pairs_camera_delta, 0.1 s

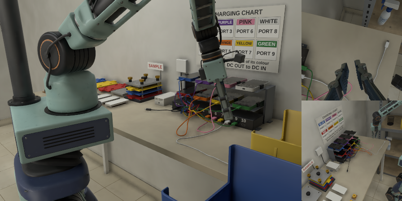R 253 39 857, 31 93 20, -26 29 -92, 19. Base. Camera 417, -3 -96 -28

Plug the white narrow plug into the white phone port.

position x=+1 y=+35 z=-38 rotation rx=+0.3 ry=+11.2 rz=+3.6 | base forward=+0 left=+0 turn_left=+0.0
